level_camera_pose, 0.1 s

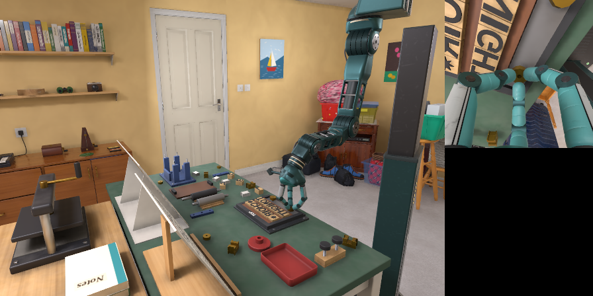R 247 486 939, 0 100 -1, 92 0 39, 13, tips 0 -14 149, 14 8 150, -12 7 150. Base. Camera 526, -1 26 97, 100 3 0
R562621485500600499592500539013t500500500i500500500m500500500 B500500500

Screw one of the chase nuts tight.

R562622485500600500599500513012t500498501i498499500m501500500
